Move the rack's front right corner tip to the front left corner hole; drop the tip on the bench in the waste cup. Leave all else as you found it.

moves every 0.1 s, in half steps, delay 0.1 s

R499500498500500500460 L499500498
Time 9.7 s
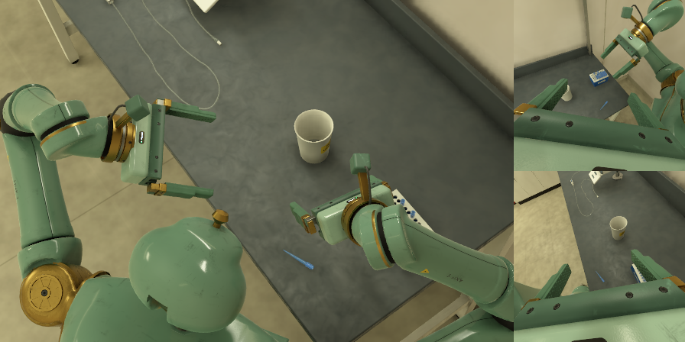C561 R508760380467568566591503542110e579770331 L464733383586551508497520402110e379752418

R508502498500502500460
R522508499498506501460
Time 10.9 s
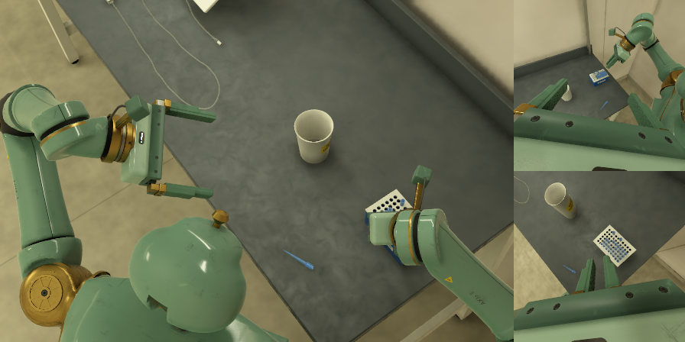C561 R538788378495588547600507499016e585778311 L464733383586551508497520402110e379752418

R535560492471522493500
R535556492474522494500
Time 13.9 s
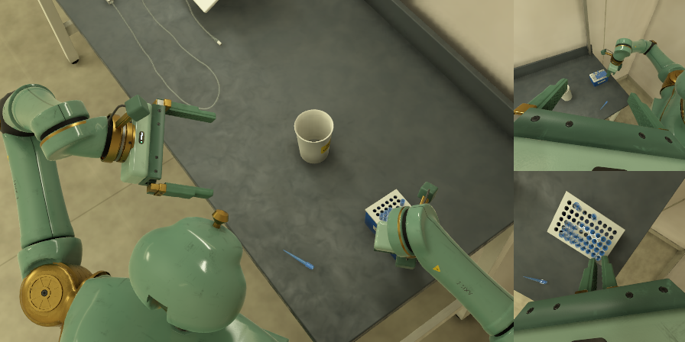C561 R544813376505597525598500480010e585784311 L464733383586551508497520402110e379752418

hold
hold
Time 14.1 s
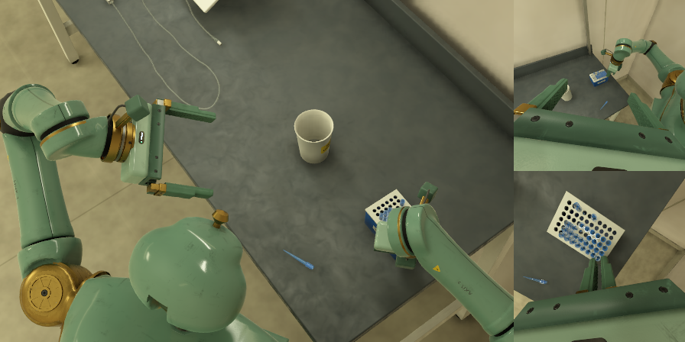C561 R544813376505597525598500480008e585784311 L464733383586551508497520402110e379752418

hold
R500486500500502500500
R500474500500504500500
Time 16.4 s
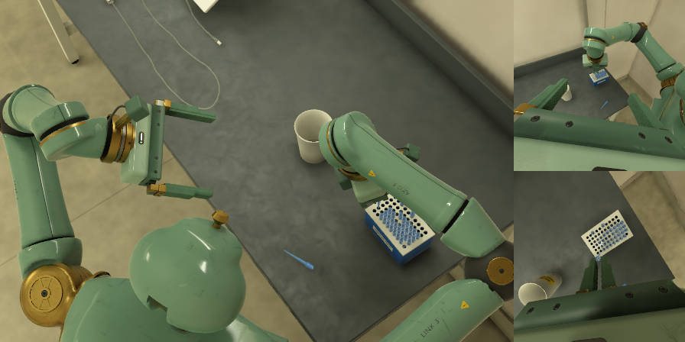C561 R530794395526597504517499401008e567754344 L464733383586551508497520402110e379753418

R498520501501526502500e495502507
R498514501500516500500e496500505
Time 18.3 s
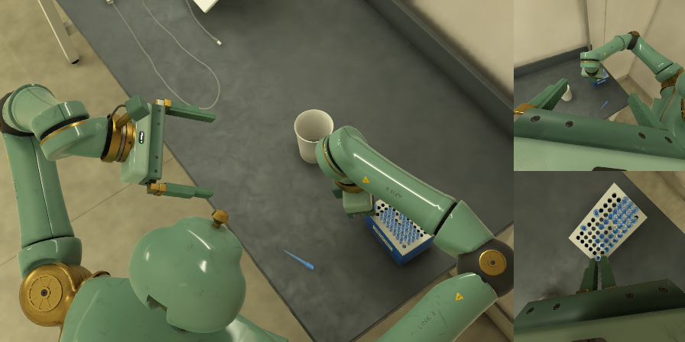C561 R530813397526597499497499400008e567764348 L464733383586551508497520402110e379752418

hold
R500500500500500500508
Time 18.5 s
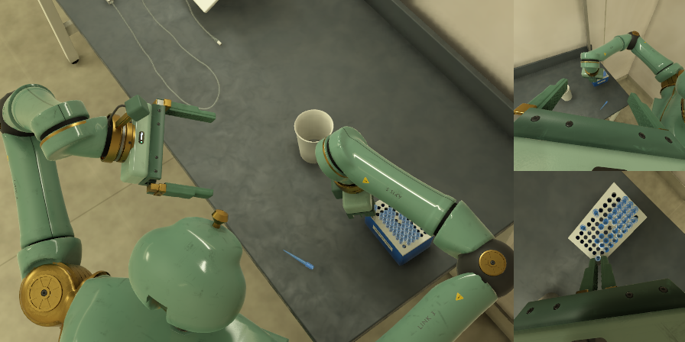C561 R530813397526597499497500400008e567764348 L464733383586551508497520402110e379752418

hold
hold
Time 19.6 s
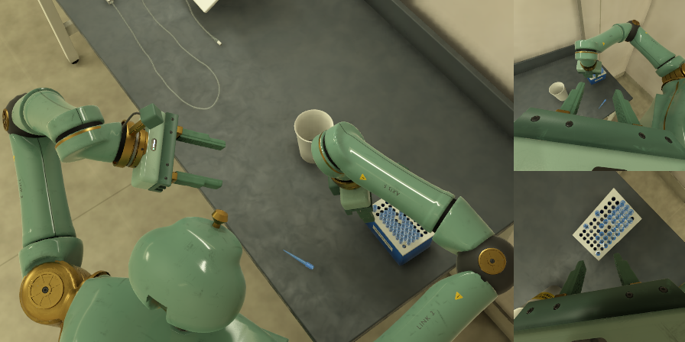C561 R528805396527596503504502400060e567759347 L468746383584554500489518402030e381761421

R499470489508466493500 L537610496495522507500
R501482490510464492500 L537612496495522507500
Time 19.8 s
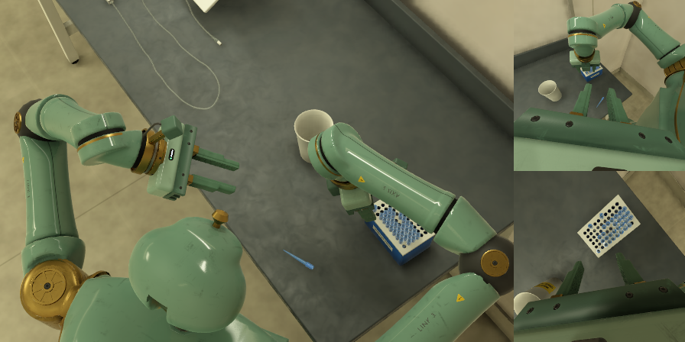C561 R528802396528596507513503401060e567757346 L471754382583555495483516403029e382766422

R504486491510462492500 L537612496495522507500
R504490491510462492500 L537610496496522509500
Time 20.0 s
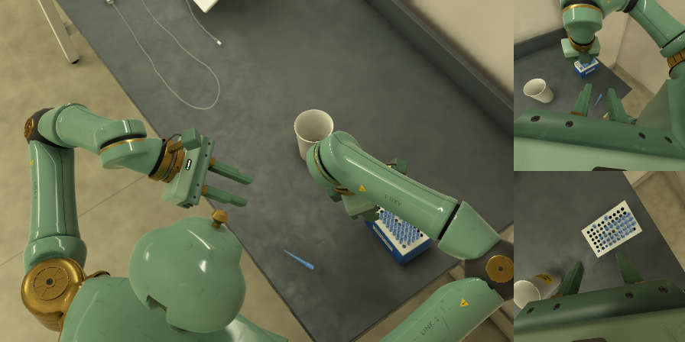C561 R528800395529594514526507404060e568756343 L475766382581557487475514404029e383775423

R505490488511462494500 L537612496496522509500
R503490489511464494500 L537610496496520509500
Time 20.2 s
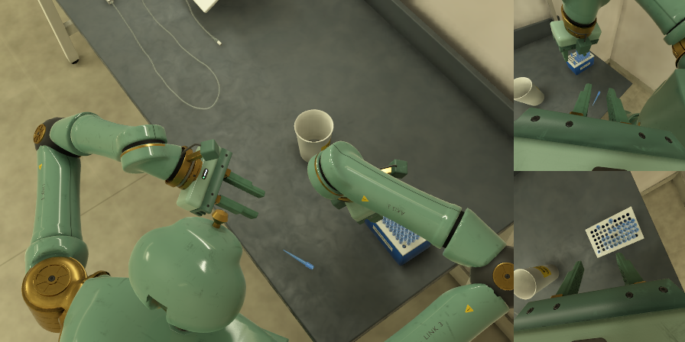C561 R528799394529593524543510410060e571756339 L480780382577560478465511407029e385787423

R503490489508464493500 L537612496495520507500
R501490490508464493500 L535610497495520507500
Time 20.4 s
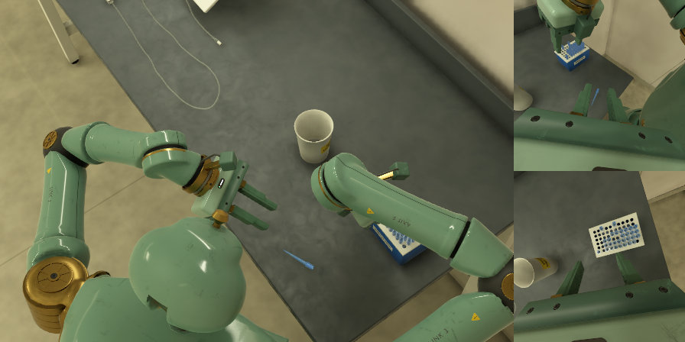C561 R529798393528592529551511415060e572756337 L483789382574561473459508409029e386790422

R503490489510464492500 L534608495495520507500
R503490489510464492500 L535602492496520509500
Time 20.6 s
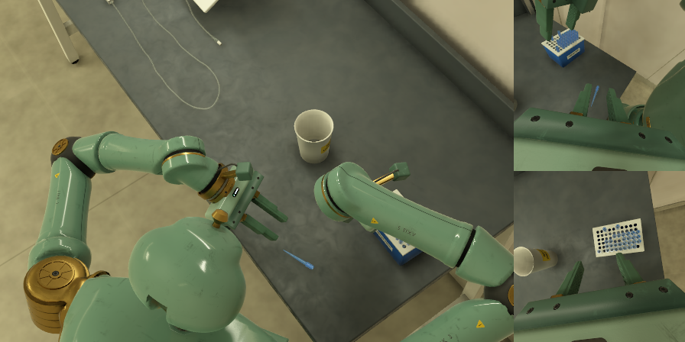C561 R529797392526589537565512425060e575756332 L488803381569563464451505413029e388800420

R501490490510464492500 L533592489496518509500e530548488
R500490488509462495500 L525572486497512506500
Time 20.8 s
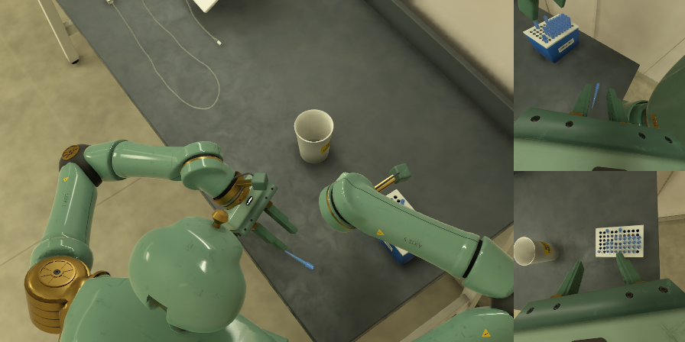C561 R529796391524588542573513432060e576757330 L491811381565564459446502416029e390803420

R500490488509464495500 L516548487499508503500
R500488488510464492500 L509522491
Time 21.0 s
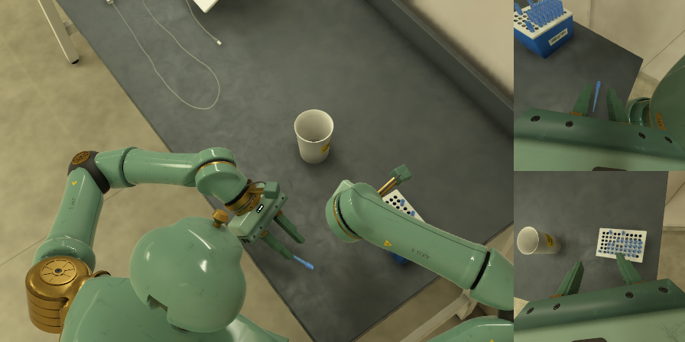C561 R530796390519586547581513443060e578758326 L493818379562564456442500418029e393807418

R500490488510464492500
R500490488510462492500
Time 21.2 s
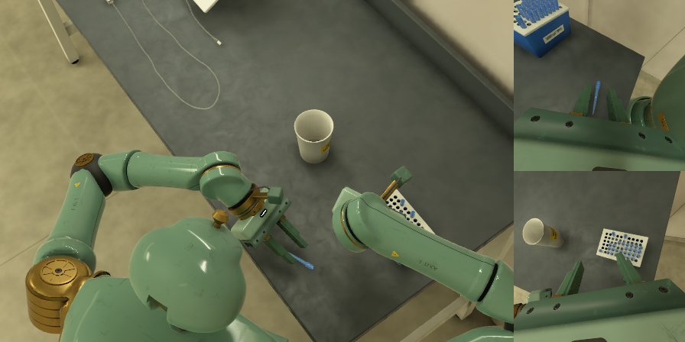C561 R530794389515584553588512455060e580760322 L494820378562565455441500419029e394809418

R499490487511462494500
R499490487509462495500
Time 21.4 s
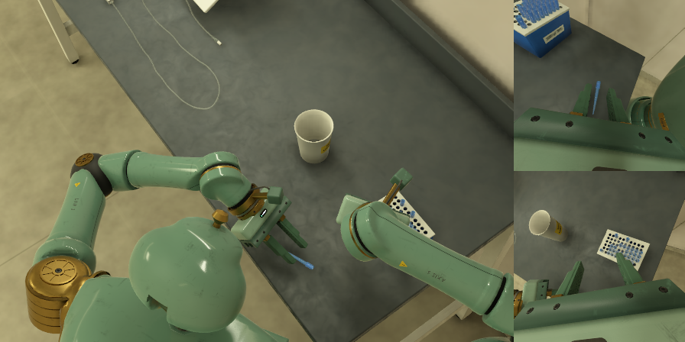C561 R530793387508581558595511471060e583763315 L494820379562565456442500419029e394809418

R499490487509464495500
R500490488510464492500
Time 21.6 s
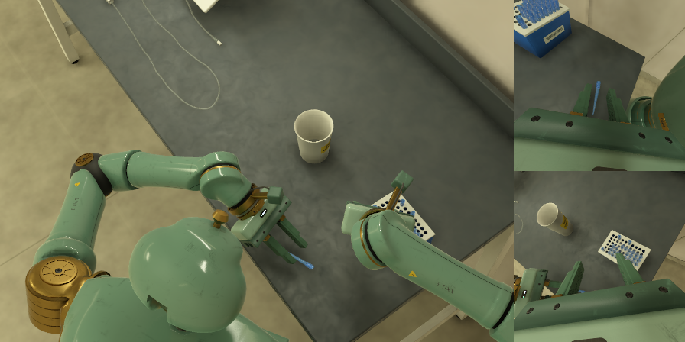C561 R530793386503580560598510481060e584764312 L494820379562565456442500419029e394809418

R499490487510464492500
R499488487511464494500
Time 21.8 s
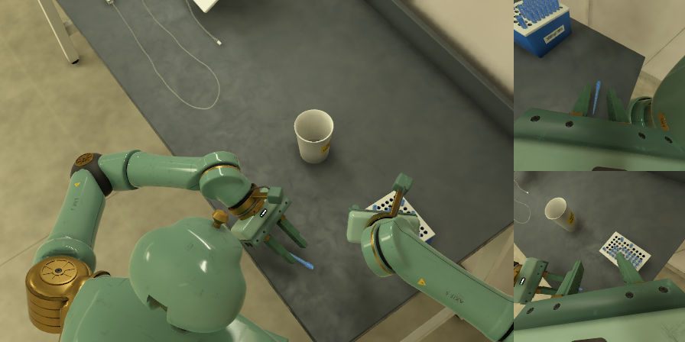C561 R530792385498577563600507494060e585766307 L494820379562565456442500419029e394809418

R499488487511462494500 L500500500
R499490487511464494500
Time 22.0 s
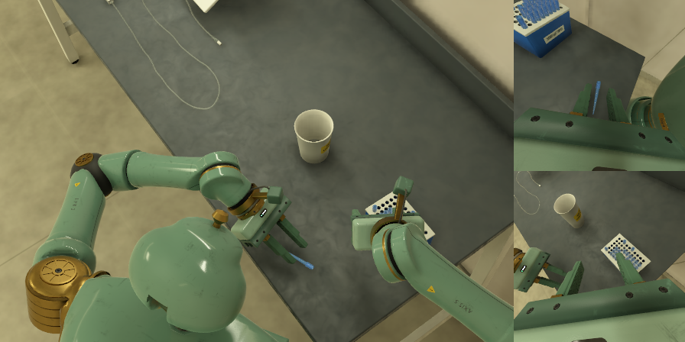C561 R530790384489575566599505511060e586769299 L494820379562565456442500419029e394809418

R498490488509466495500
R499492489507474496500
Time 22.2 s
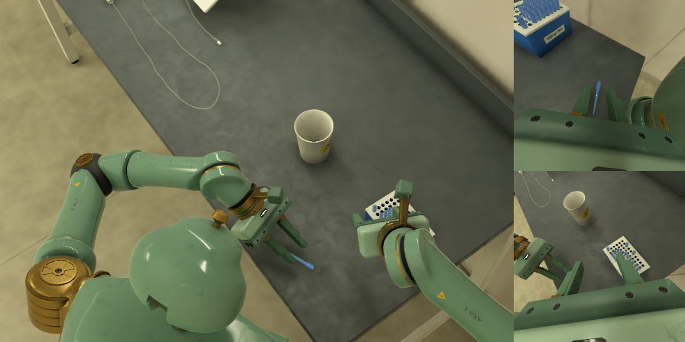C561 R530789382482573566597502524060e586770295 L494820379562565456442500419029e394809418

R498494492504484498500
R500498496502492499500
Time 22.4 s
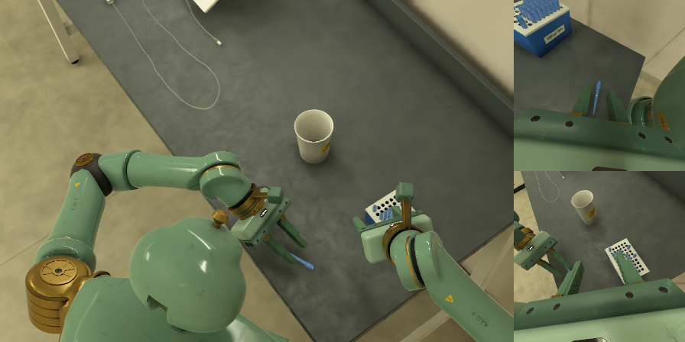C561 R530789381479572566595501530060e586771293 L494820379562565456442500419029e394809418

R499498498
hold
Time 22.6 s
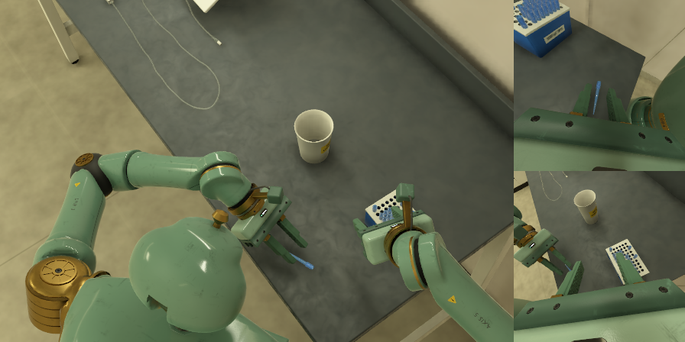C561 R530789381478572566595500532060e586771292 L494820379562565456442500419029e394809418

hold
L508506493500500500497
L517514486
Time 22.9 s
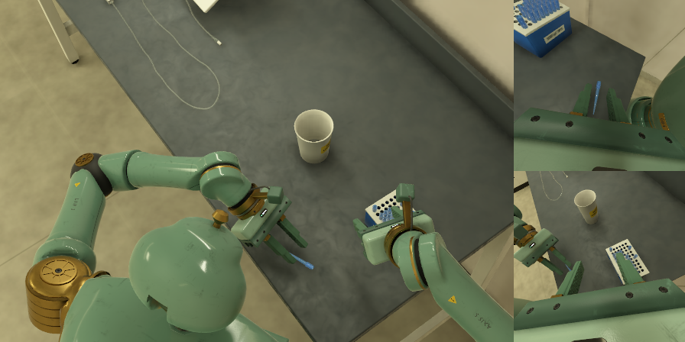C561 R529789381478572566595500532060e586771292 L494820379562565456442500419029e395809418

L524522482500500500497
L522526481
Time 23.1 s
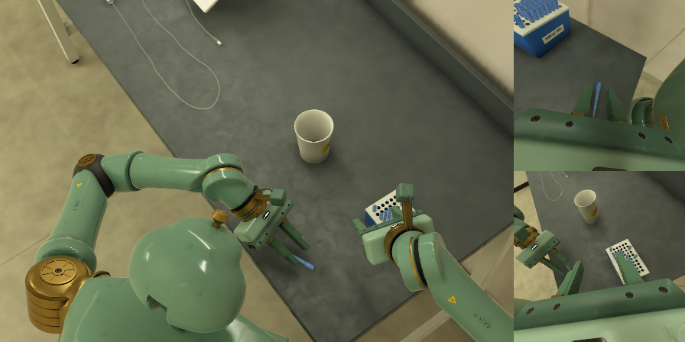C561 R529789381478572566595500531060e586771292 L496822377562565456442500419023e397810417

L516522484500500500497
L513512491
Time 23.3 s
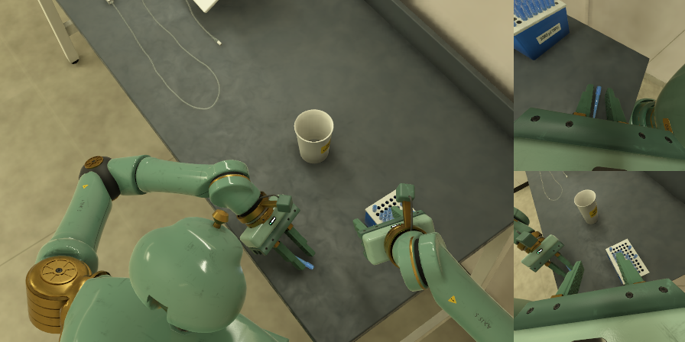C561 R530789381478572566595500531060e586771292 L498824376562565455442500419023e398811417

L506506494500500500497
hold
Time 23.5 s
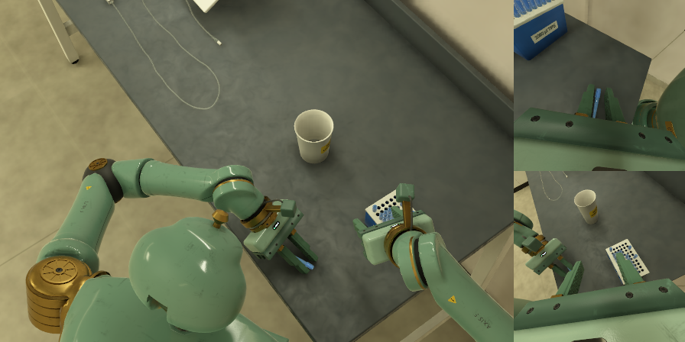C561 R529789381478572566595500531060e586771292 L500826375562565455442500419017e400812416

hold
L500498500500500500497
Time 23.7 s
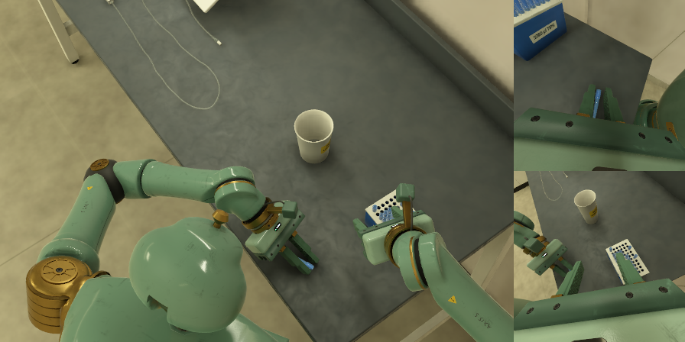C561 R529789381478572566595500531060e586771292 L500826374562565455442500419017e400812416

hold
L500498500500500500497
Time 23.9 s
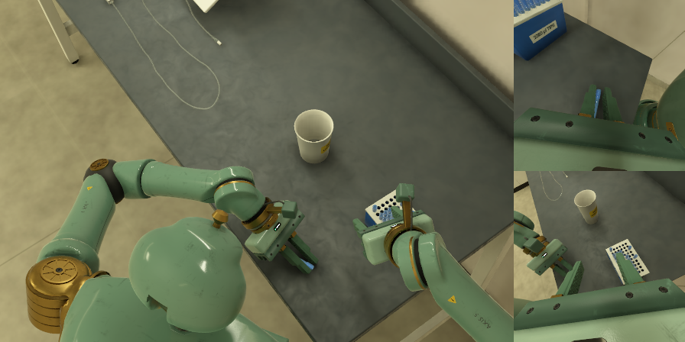C561 R529789381478572566595500531060e586771292 L500826375562565455442500419014e400812416

hold
L499498498500500500497
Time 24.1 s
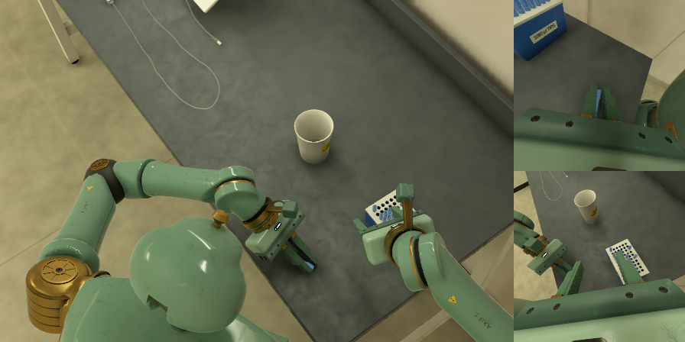C561 R529789381478572566595500531060e586771292 L500826375562565455442500419011e400812416

hold
hold
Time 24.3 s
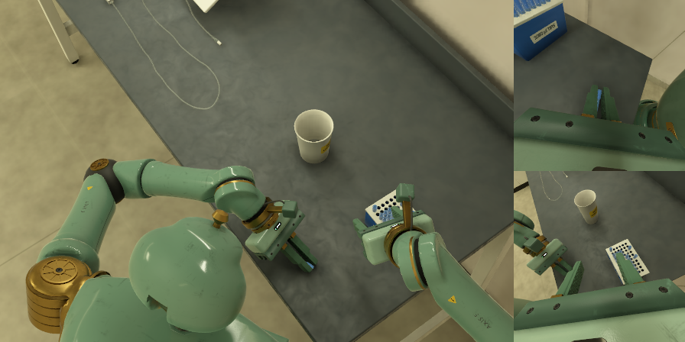C561 R529789381478572566595500531060e586771292 L500826375562565455442500419008e400812416

hold
hold
L501482502
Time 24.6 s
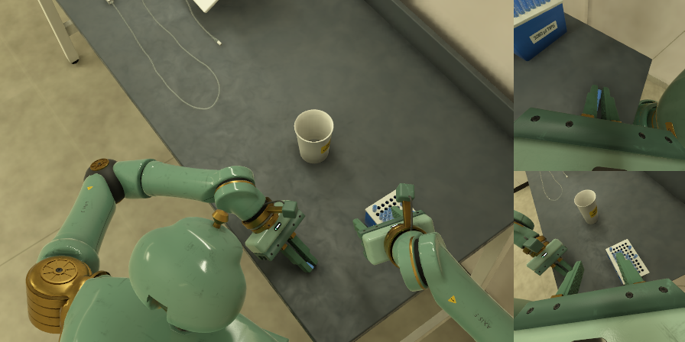C561 R529789381478572566595500531060e586771292 L500826374562565455442500419008e400812416

L500464509500498500500
L504444532502492504500
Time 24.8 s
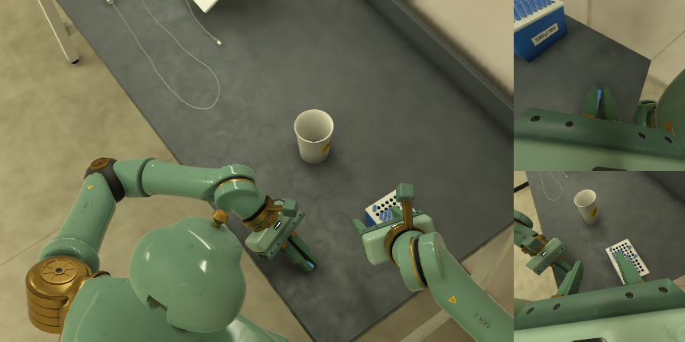C561 R530789381478572566595500531060e586771292 L500822375562565456442500419008e401810417

L510436559501486506500
L515430581502480508500
